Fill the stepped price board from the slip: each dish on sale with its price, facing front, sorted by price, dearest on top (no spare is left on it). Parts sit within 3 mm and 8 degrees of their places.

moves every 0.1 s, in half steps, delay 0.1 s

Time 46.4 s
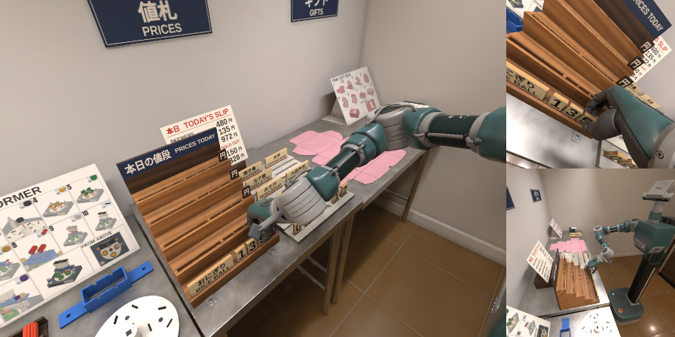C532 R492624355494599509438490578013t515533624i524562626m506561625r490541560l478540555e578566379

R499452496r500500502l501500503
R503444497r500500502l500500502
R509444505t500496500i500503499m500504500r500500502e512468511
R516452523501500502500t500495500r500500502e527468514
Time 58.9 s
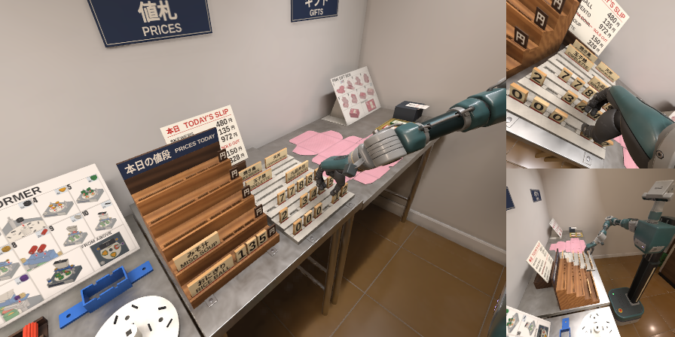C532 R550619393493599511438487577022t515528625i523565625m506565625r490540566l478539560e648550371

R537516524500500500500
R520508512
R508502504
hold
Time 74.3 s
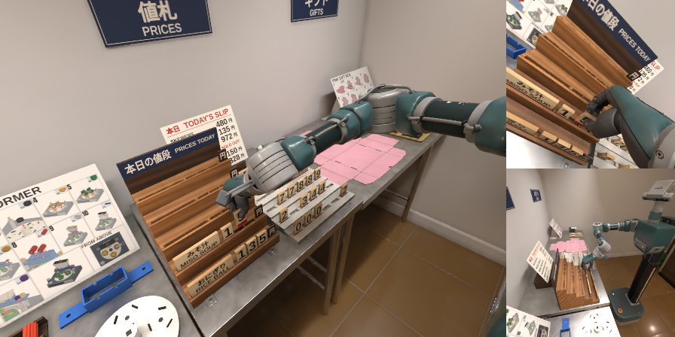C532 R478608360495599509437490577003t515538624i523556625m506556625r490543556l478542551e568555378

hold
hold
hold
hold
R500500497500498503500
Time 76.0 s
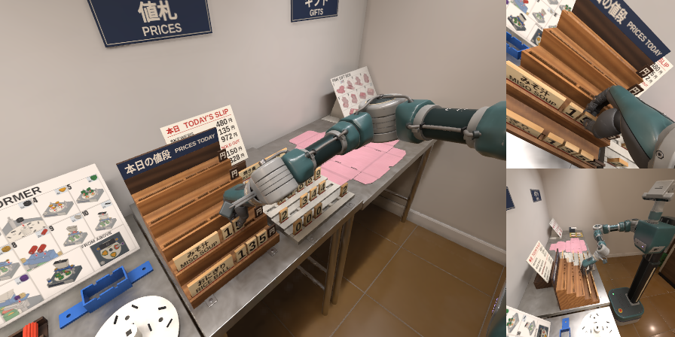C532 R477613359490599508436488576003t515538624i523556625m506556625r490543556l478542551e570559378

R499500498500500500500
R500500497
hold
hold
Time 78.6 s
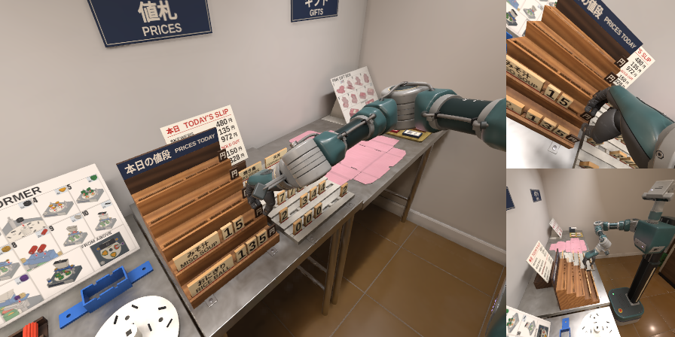C532 R499608364491599510437487577022t515529624i523565625m507565625r490540565l479539559e592556384

R582552509500502497500
R570548507
R551538505e552506497
R531526503
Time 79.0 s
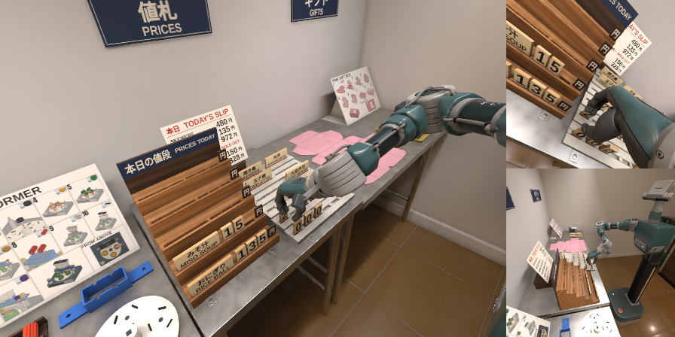C532 R516619366493599510438488577022t515528624i523566625m507565625r490540566l479539559e607560384

R514512501
R504504499
R500500497
hold
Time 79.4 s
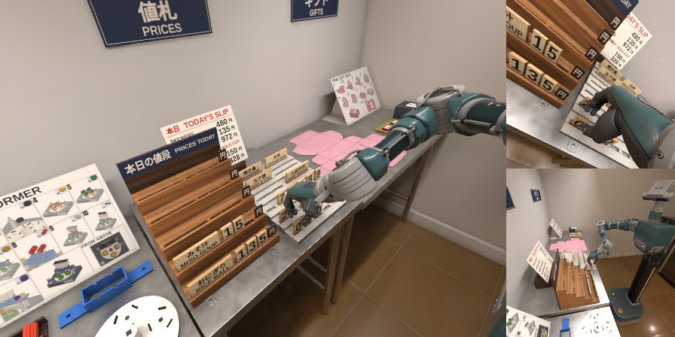C532 R519621367493599510438488577022t515528624i523566625m507565625r490540566l479539559e609560384

R500500497
R497510497503500500500
R497522497503502500500
R497526497
R500522497t500502500i500497500m500498500
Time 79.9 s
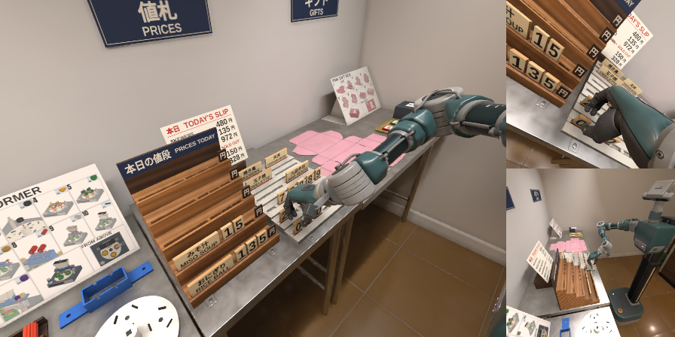C532 R518625367493599511438487577022t515528624i523566625m507565625r490540566l479539559e608562383

R500514497i500499500m500499500
Rt501507498i500496499m500497499r500500499l500501499
Rt500503500i500497500m500497500r500500501l500500501
Rt500503499i500497499m500498499r499500500l500501500
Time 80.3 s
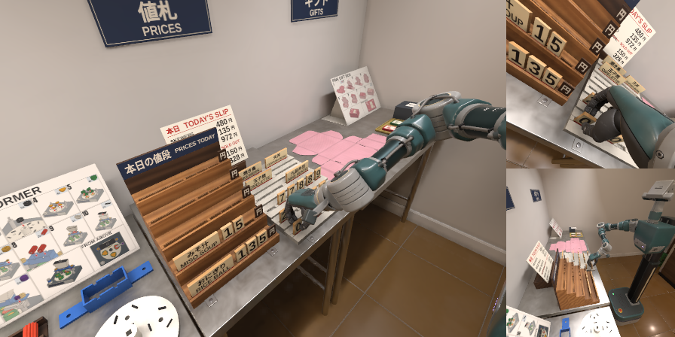C532 R518627367493599511438487577015t516533623i523562625m507563625r490540565l479539559e608564383

Rt499498501i500499500m500500501r500500501l500500501
Rt500502501i500496501m500496501
Ri500497501
Rt500504500i500495500m500495500
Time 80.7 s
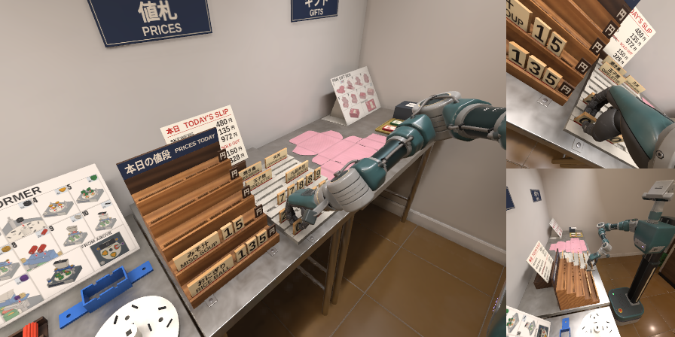C532 R518627367493599511438487577011t515534624i524559626m507560626r490540566l479539560e608564383

Rt500505500i500493500m500494500
Rt500505500m500494500
Rt500503499i500497499m500498499
Rt501510496i499495497m499497497r500500498l500500498
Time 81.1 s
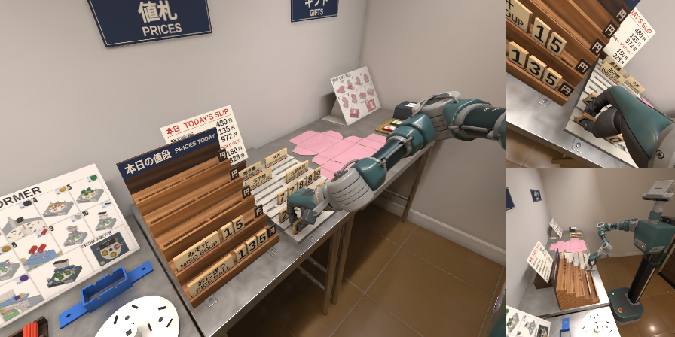C532 R518627367493599511438487577005t515535625i524554627m507555627r490540566l479539560e608563383

Rt502517493i498493496m499494496r500500497
R499496498t502518493i498492496m499492496r500500497l501500497
R499476496i498491496r500500497
R495454494r500500497l501501497
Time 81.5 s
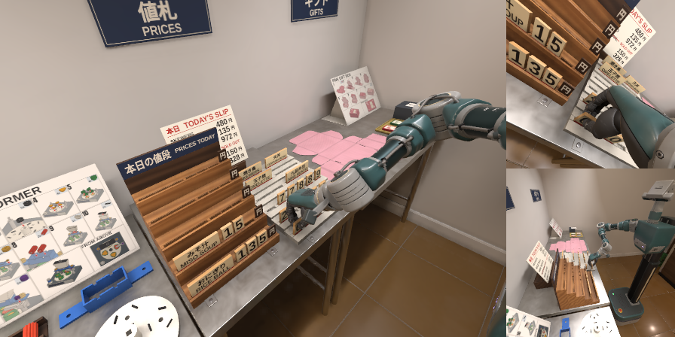C532 R518627367493599511438487578003t515537624i524555625m506556625r490540563l479539557e608563383

R477438488r500500497e475472507
R455432480e448468509
R433432474499498498500r500500497l500500498e427470505
R421438472e415474499
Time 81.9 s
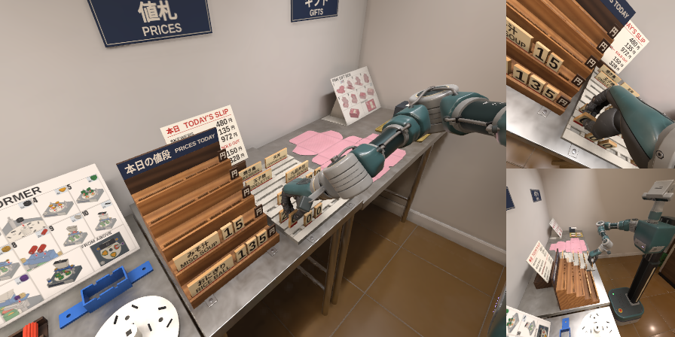C532 R510611363493599511438487577003t515537624i524555625m506556625r491540560l479540554e597557384

R414446477499500498500
R413460485499500498500r499501498l500501498
R425476499
R439492511
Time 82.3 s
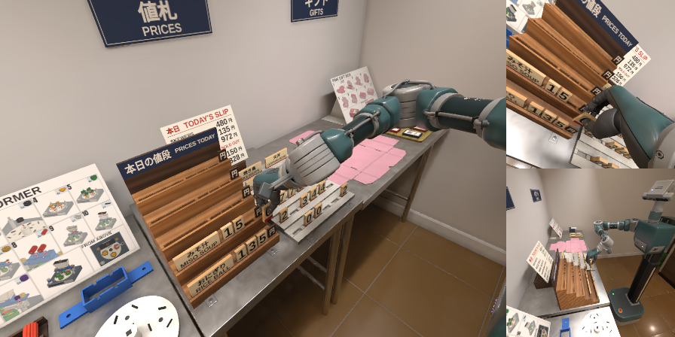C532 R493603360494599509437489577003t515537624i524555625m506556625r490540557l479541552e580553382

R455510521500500500500r500502499l500501499
R469524522e485508494
R484532513e495512497
R496532501e502514499
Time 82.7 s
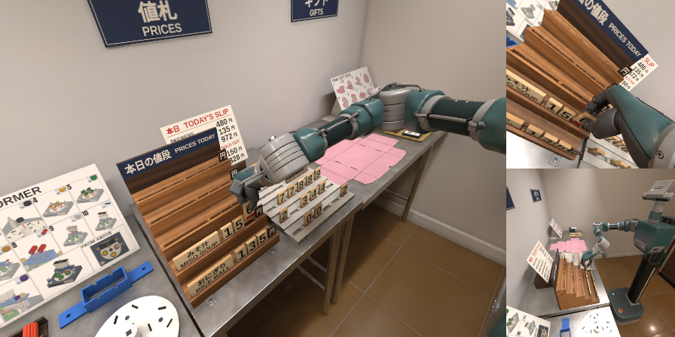C532 R484606365495599509437490577003t515537624i524555625m506556625r490542556l478542551e576555381

R502520496
hold
hold
hold
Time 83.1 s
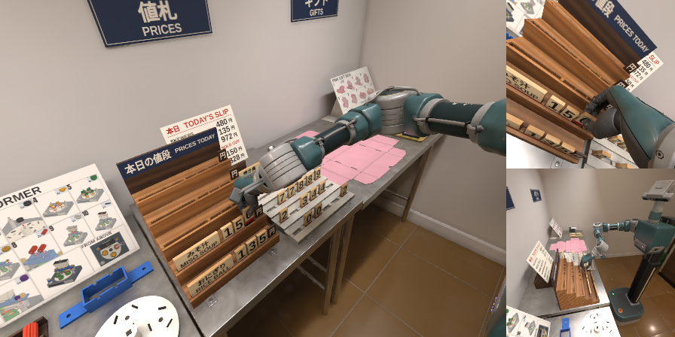C532 R485610365494599509438489577003t515537624i524555625m506556625r490542556l478542551e576556381

R499500498
R499504498501502502500
R500508497501504502500
R500510497
R499510496
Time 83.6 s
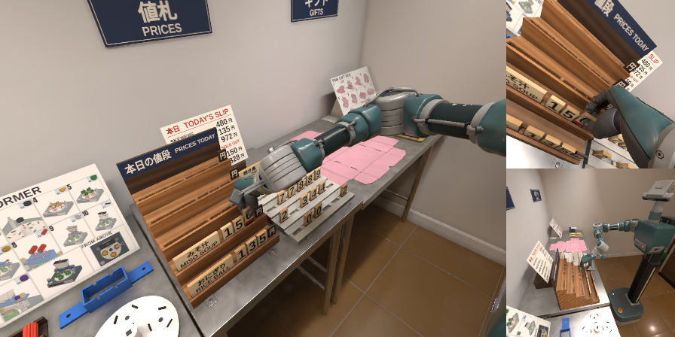C532 R484611365494599510439489578003t515537624i524555625m506556625r490542556l478542551e576557381

R499510496
R499508498
R499506498
R500508497
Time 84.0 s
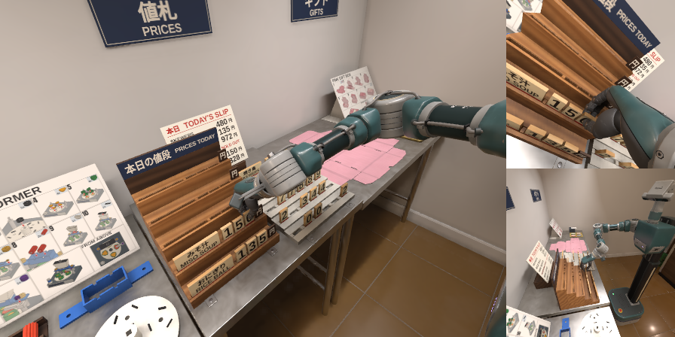C532 R484613365494599510439489578003t515537624i524555625m506556625r490542556l478542551e576558380

R500510497
R500510497i497490496r500501500
R500500497
hold
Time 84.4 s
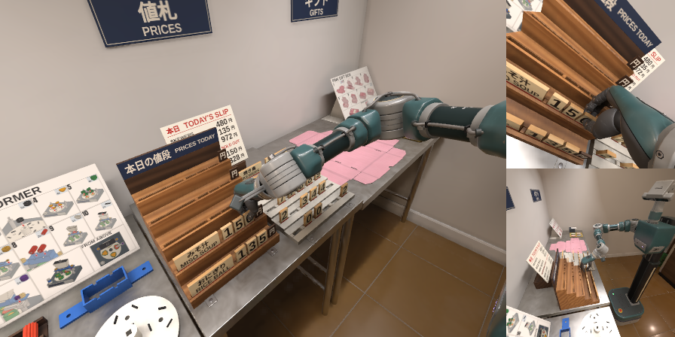C532 R484614365493599510439488578003t515537624i524555625m506556625r490543556l478542551e576559380

hold
hold
hold
hold
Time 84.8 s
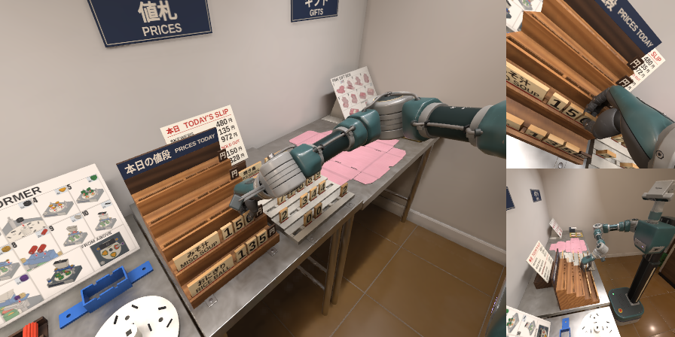C532 R484613365494599510439489578003t515537624i524555625m506556625r490543556l478542551e576559380

Rt502513496i498492497m500493497
Rt501505499i499497499m500497499
Rt500499500i500501500m500501500
Ri500501500
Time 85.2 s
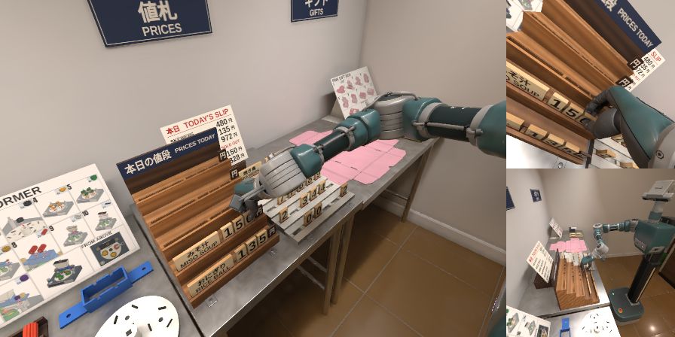C532 R484613365494599510439489578005t515536624i524556626m506556625r490543556l478542551e576559380

Rt500499500i500502500m500502500
Rt500498500i500502500m500502500
Rt500497500i500503500m500503500
Ri500503500m500503500r500500501l500500501
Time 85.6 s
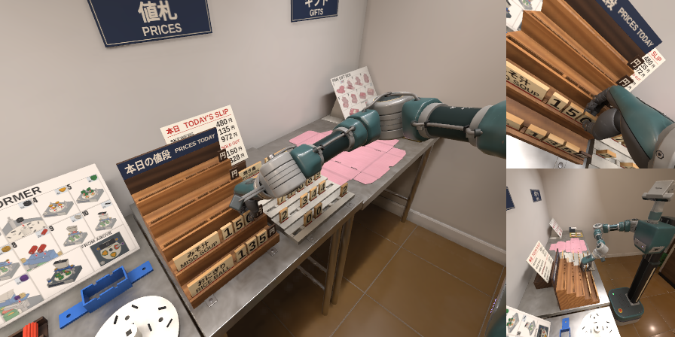C532 R484614365494599510439489578010t515534624i524558626m506559625r490543556l478542551e576559380

Rt500499500i500503500r500497503l500498504
Rr500498506l500499503
R500496497r500500504l501498505
R499478498r500500504l501499504
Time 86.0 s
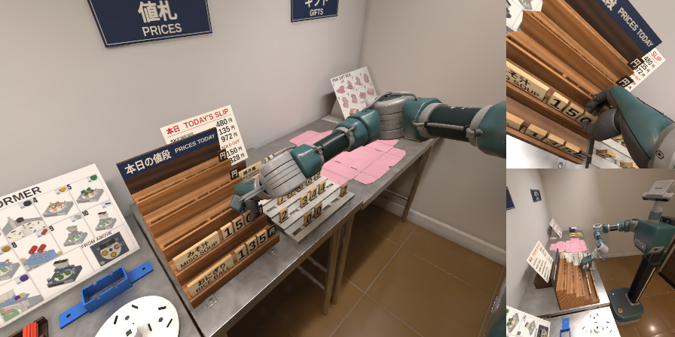C532 R484613365494599510439489578014t515533624i524561626m506561625r490541561l478540555e576559380

R497458497r500499503l501499504
R501446494r500499503l500500502
R506444498t500498500i500502500m500502500l500500502
R511448514t500496500i500504500m500504500r500500502e515468509
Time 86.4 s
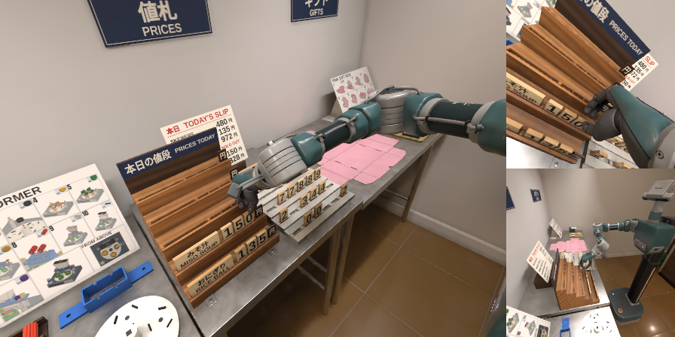C532 R485602366494599510439488578016t515532624i524562626m506562625r490540565l479539559e576554381

R518456532m500504500
R523466548502498499500
R526478561
R525492572501500502500
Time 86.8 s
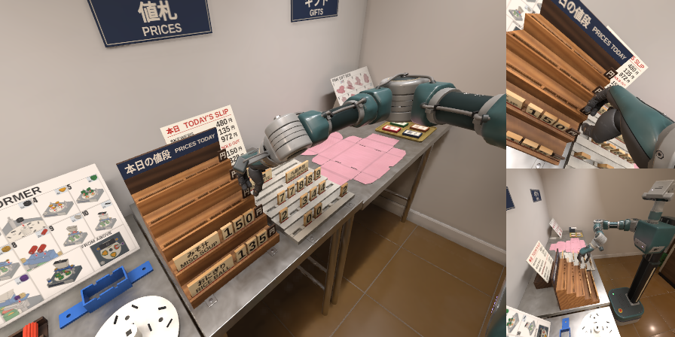C532 R490596375494599510438488578021t515529624i524565626m506565626r490540566l479539560e585549384

R523506579e553500508
R518522586501498502500e545504505
R510532589e535510502
R505542589e521514501
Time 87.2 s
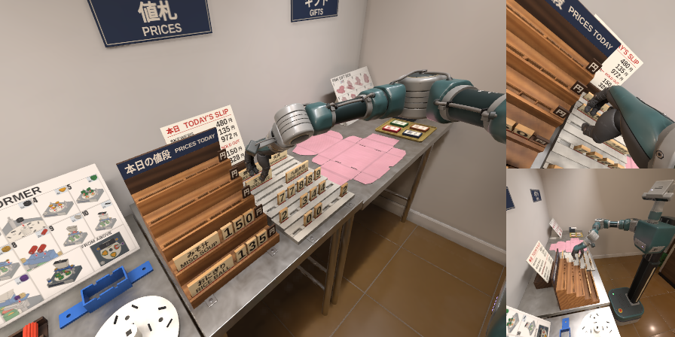C532 R494600395493599511438488577022t515529624i524565626m506565626r490540566l479539560e595550385

R499548585
R496546578
R496542568
R496534549
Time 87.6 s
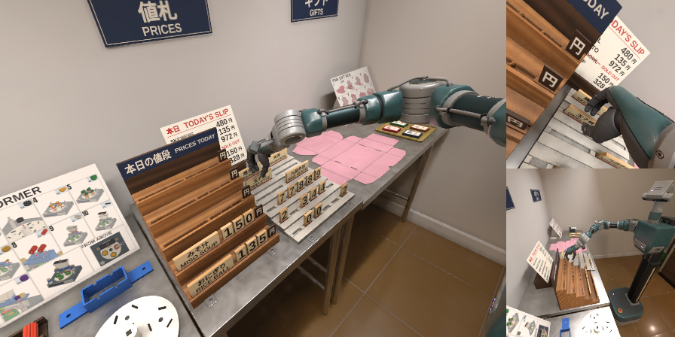C532 R494611414494599510438488577022t515529624i524565626m506565626r490540566l479539560e595554385

R497522531
R499510514
R500502503
hold
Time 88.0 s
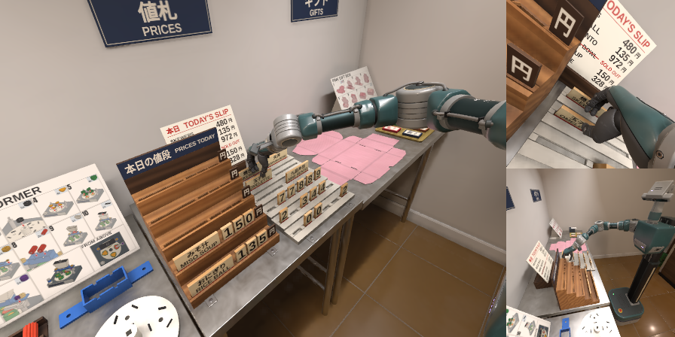C532 R493613417493599511438488577022t515529624i524565626m506565626r490540566l479539560e594556385

hold
R499510496
R499520496501500502500
R499524496
R500520497t500503500i500497500m500497500
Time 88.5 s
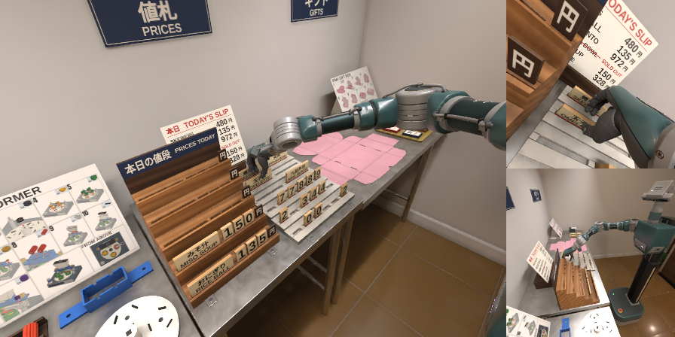C532 R493616417493599511438487577022t515529624i524565626m506565626r490540566l479539560e594558384

R500514497i500498499m500498499
Rt501509498i499495499m500496498r500500498l500500498
Rt500501500i500499500m500499500r499500500l501500500
Rt500504499i500498500m500498500r500500499l500500499
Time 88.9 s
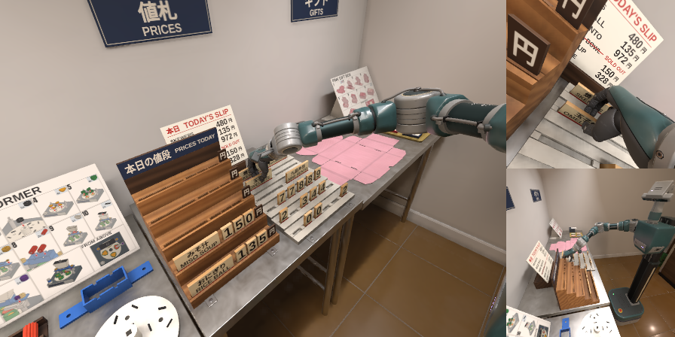C532 R493619417493599511438487577012t515535623i523561625m506562624r490540565l479539559e594559384

Rt500498501i501500500m500500501r500500501l500500501
Rt500502501i500496501m500496501
hold
Rt500504500i500495500m500495500
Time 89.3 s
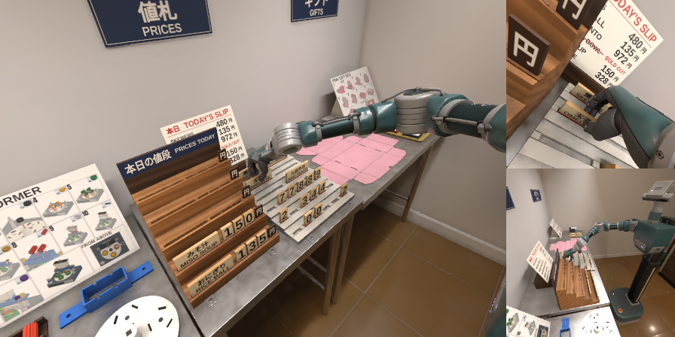C532 R493619417493599511438487577010t515535624i524559626m506560626r490540566l479539560e594559384

Rt500505500i500493500m500494500
Rt500501500i500493500m500494500
Rt500505498i499497498m500498498
Rt501513496i498495497m499496497r500500498l500500498
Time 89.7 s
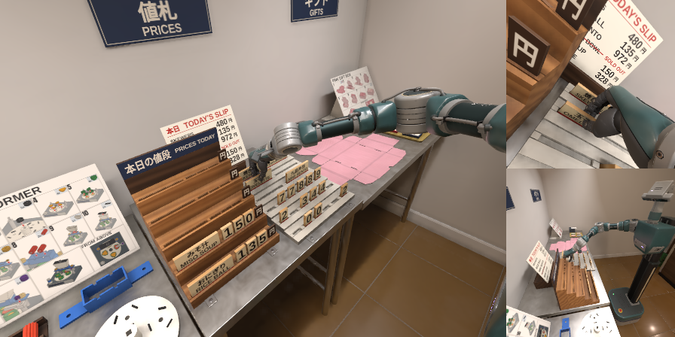C532 R493619417493599511438487577005t515535625i524554627m507555627r490540566l479539560e594559384

Rt502520492i498494496m499495496r500500497l501500497
R500496497i498492496m499493496r500500497
R502476496i498490496m500492496r500500497l501501497e500484503
R502452496t502517494m500491496r500500497e504472505
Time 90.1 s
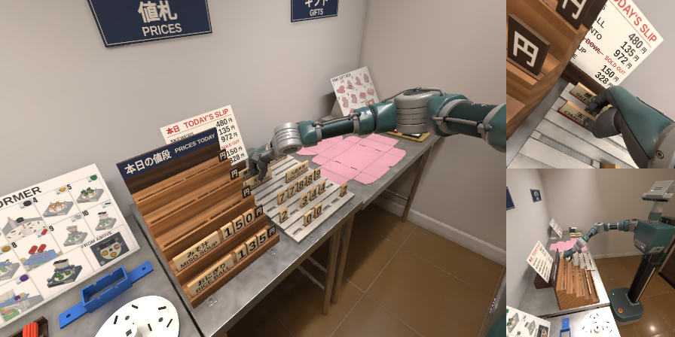C532 R493618417493599511438487577003t515538624i523556626m506556625r490540563l479539557e594558384

R502426493r500500497l500500498e505464506
R503410487r500500497l500500498e505460506
R501396482e507454505
R497394477500500497500r500501497l500501498
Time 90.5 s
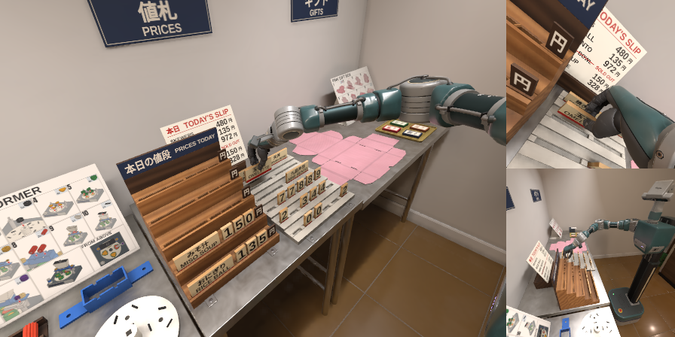C532 R494601415492599511438487577003t515538624i524555626m507556625r490540559l479540554e596549385

R488396469
R480404459500500497500
R469420448502500496500r499501499l500501499
R458438439e450460492
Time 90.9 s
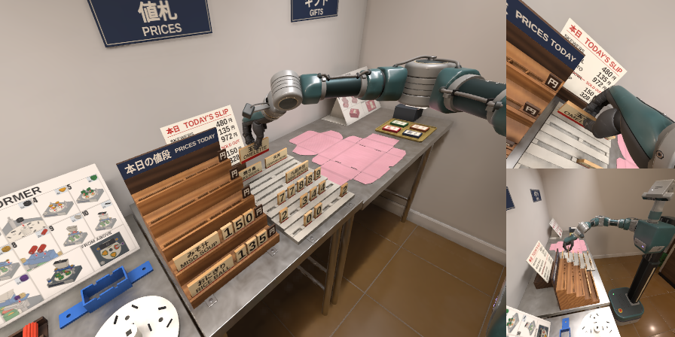C532 R490578407494599512438487577003t515538624i524555626m507556625r490541557l478541552e591540385

R448462426500500497500
R443482420502500496500r500502499
R438502414
R436516411500500497500
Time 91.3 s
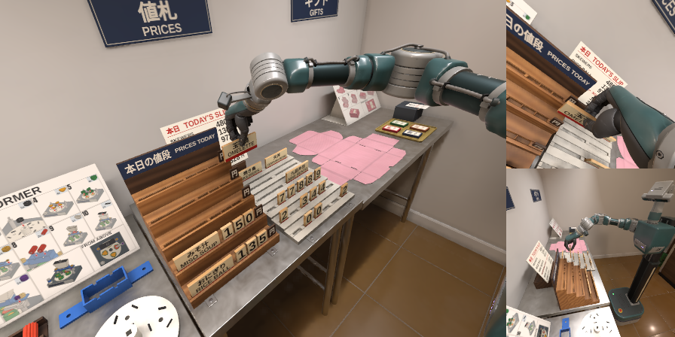C532 R479573393496599512437488577003t515538624i524555626m507556625r490543556l478542551e576536382

R436528411500500497500e419504470
R437536412500500497500
R441542414500500497500
R441548417
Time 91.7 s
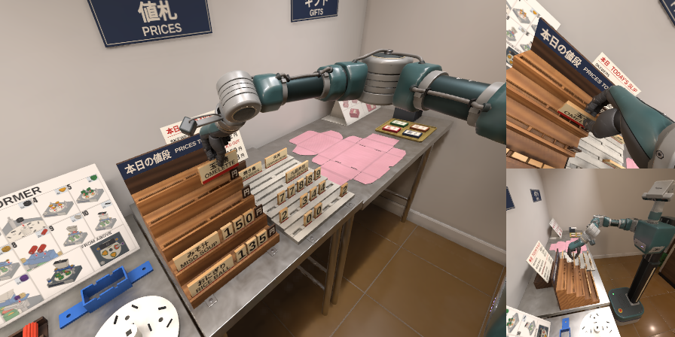C532 R465580374499599512437490577003t515538624i524555626m507556625r490543556l478542551e559538375

R440548420502500499500e424524451
R443550423e429522447
R448548429e437522448
R457546440
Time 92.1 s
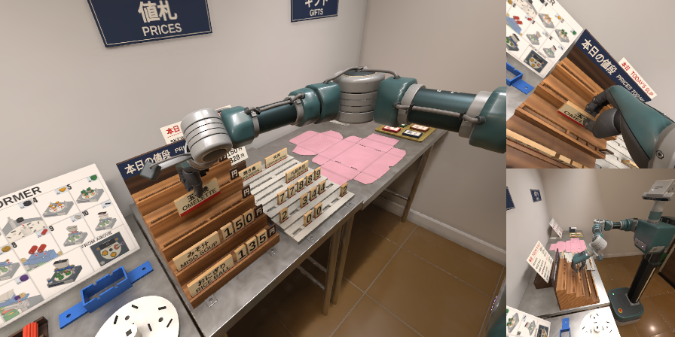C532 R451592356500599513437490577003t515538624i524555626m507556625r490543556l478542551e544543364

R468532457
R480522472
R491510486
R499502496
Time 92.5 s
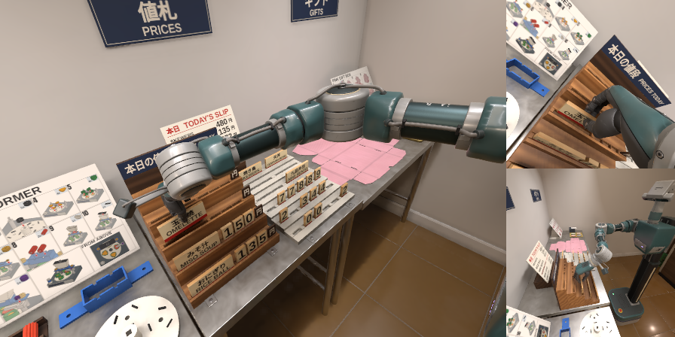C532 R446598349500599513437490577003t515538624i524555626m507556625r490543556l478542551e538546358

hold
hold
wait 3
R503498500
hold
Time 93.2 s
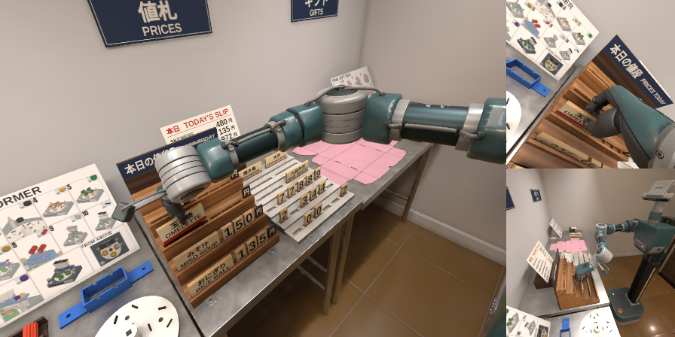C532 R446598349500599513437490577003t515538624i524555626m507556625r490543556l478542551e538546358

Rt503517493
hold
R502500496502500499500
R501502494504502499500
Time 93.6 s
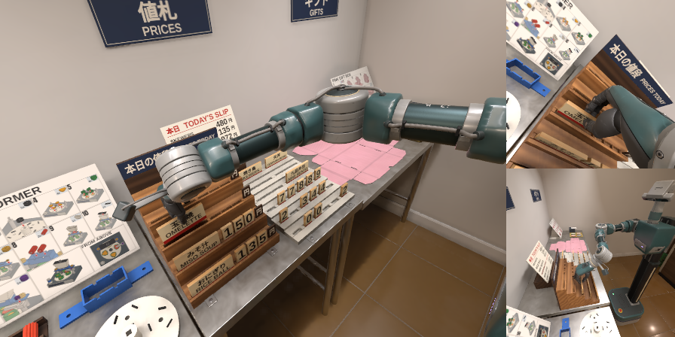C532 R446598350500599513437490577003t515538624i524555626m507556625r490543556l478542551e538546358

R499504496507502499500e491514489
R500506497506502498500
R500508497e498520494
R502506499
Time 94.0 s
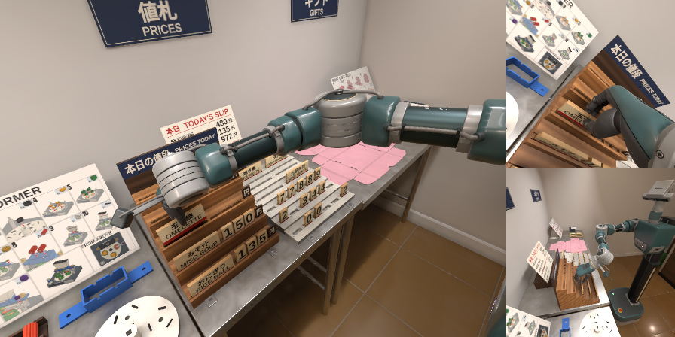C532 R446599349501599517438488578003t515538624i524555626m507556625r490543556l478542551e537549356

R503508497
R502508499
R500508497
hold
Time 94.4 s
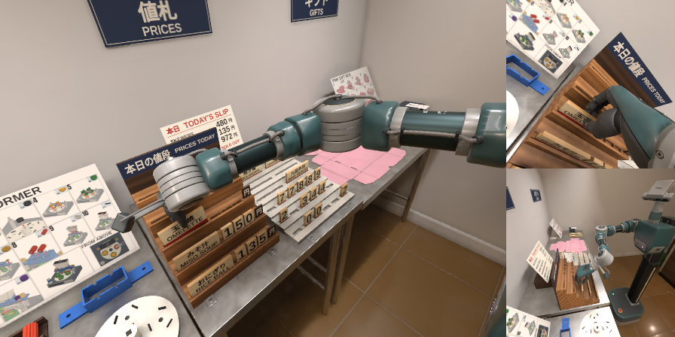C532 R446601349501599517438488578003t515538624i524555626m507556625r490543556l478542551e537551356

R499500496
R500502497498500504500
R503504500495500507500
R507506502493500508500
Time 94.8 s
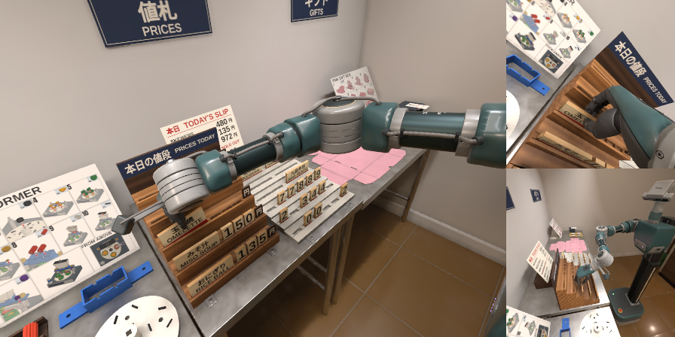C532 R446602349500599516438487578003t515538624i524555626m507556625r490543556l478542551e538552357

R507508502493500508500
R504510499
R502510499
R502510499
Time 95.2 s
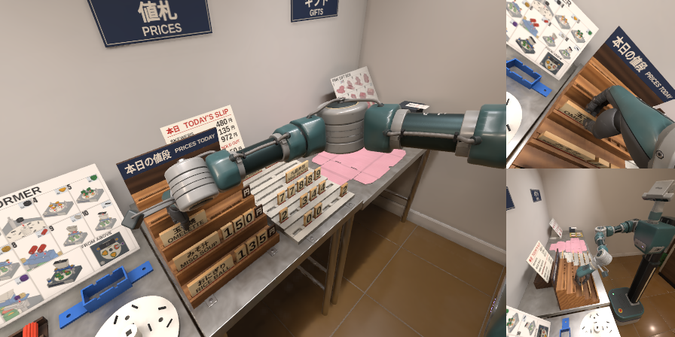C532 R446603350495599512439487578003t515538624i524555626m507556625r490543556l478542551e540553359

R500498497
R500498497
hold
hold
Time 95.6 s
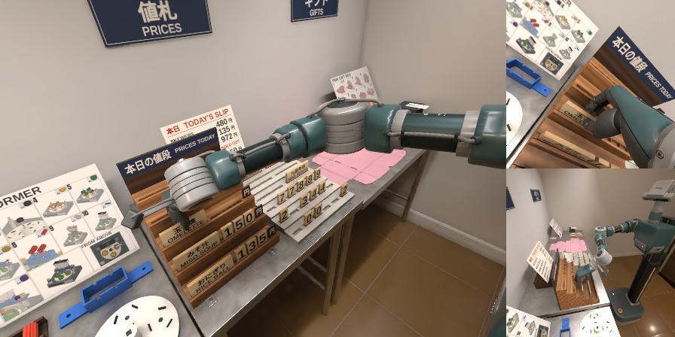C532 R446603350496599512439488578003t515538624i524555626m507556625r490543556l478542551e540553359

hold
hold
Rt502509497i499494498m499495498
Rt500501500i500499500m500499500
Rt500499500i500501500m500501500
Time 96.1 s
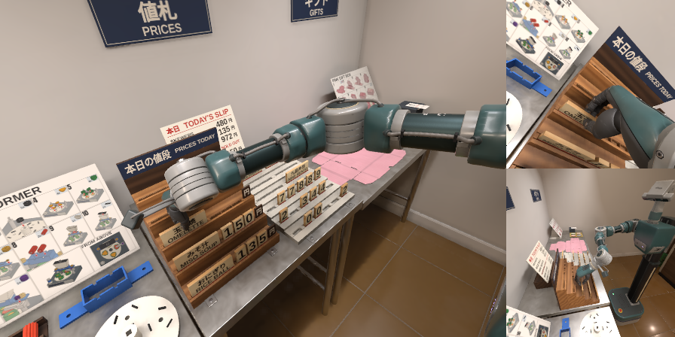C532 R446603350496599512439488578004t515537624i524556626m506556626r490543556l478542551e540553359

Rt500499500i500502500m500502500
Rt500499500i500502500m500502500
Rt500498500i500503500m500503500
Rt500497500
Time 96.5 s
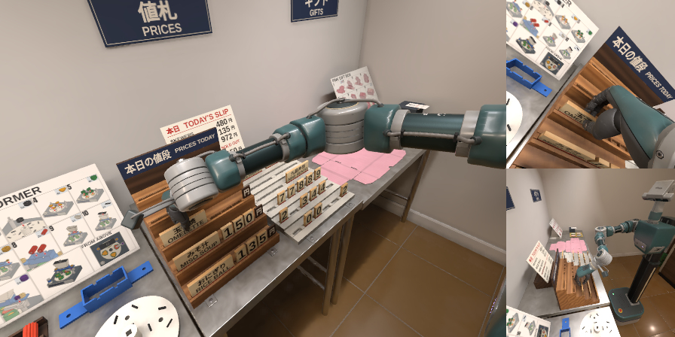C532 R446603349496599512439488578008t515535624i524558626m507558626r490543556l478542551e540553359

Rt500498500i500503500m500503500r500499502l500499501
Rr500498506l500500503
Rr500499504l500499504
R502492499r500497504
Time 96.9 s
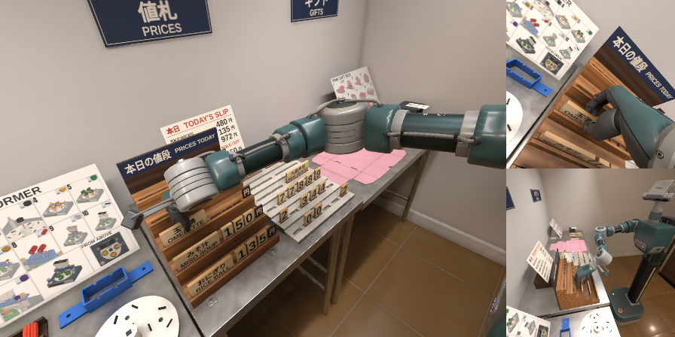C532 R446603349496599512439488578013t515533624i524561626m507562626r490541560l478541553e540553359

R500476497r500498504l501497504
R504464502t500499500l501498503
R516464507r500500502l501499503
R534472516t500496500i500504499m500504499r500500502
